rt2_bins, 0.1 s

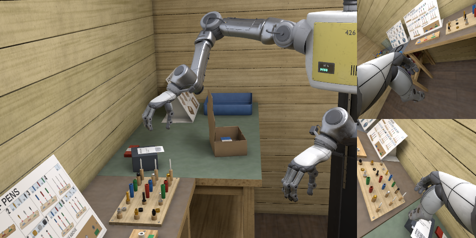R 524 -549 219, 12 -1 -99, 95 -30 12, 61, tips 12 12 134, 24 90 135, 6 90 135, -11 90 131. L 536 117 152, 9 -3 -100, -97 23 -9, 61, tips 12 -12 134, 25 -89 135, 7 -90 135, -11 -90 131. Base. Camera 1540 760 720, -63 -73 -27, -75 66 -5

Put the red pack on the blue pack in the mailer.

0 123 108 120 128 130 120 104 128 128 128 128 128 128 128 128 128 128 128 128 128 128 128 128 128 128 103 128 128 128 128 128 128 128 128 128 128 128 128 128 128 128
